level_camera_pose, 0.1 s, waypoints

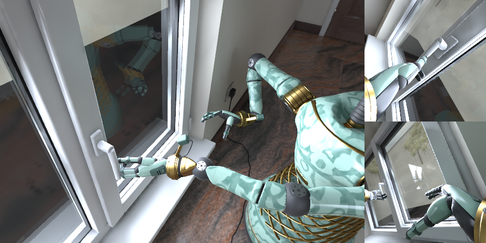R 146 611 644, -62 19 -76, -76 -38 53, 81, tips 13 -10 103, 18 89 104, 3 90 105. L -114 513 434, -66 8 75, 71 -25 65, 0, tips 54 -80 67, 19 -67 88, 3 -72 93. Camera 1065, 3 67 74, 100 -4 0
R537653411438519424424462553081t500500500i500500500m500500500 L471628359434508575571475565000t500500500i500500500m500500500

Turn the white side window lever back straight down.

R537653411437519424424461553081 L470630357434511574573483567000t501500500m504492500
